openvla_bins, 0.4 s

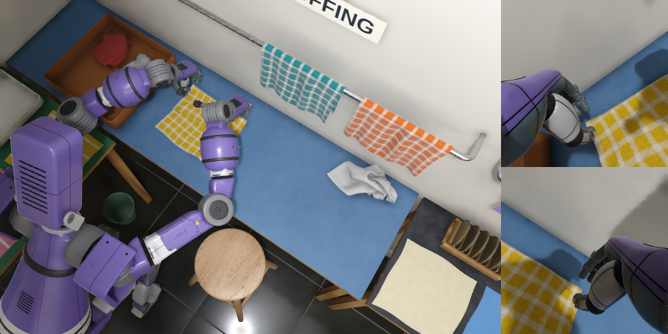R -53 -184 1431, 0 34 94, 60 -75 28, 27, tips 15 28 123, 21 69 125, 4 72 124, -12 72 121. L -216 -299 1473, 0 34 94, -60 76 -27, 27, tips 15 -28 123, 21 -69 125, 4 -71 125, -13 -72 121. Base. Camera 2126, 1 -35 -93

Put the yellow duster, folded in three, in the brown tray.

135 124 144 125 127 128 90 128 123 130 128 129 129 128 128 129 128 128 128 136 123 144 127 128 130 89 127 132 129 128 126 129 128 127 129 128 128 128 128 128 128
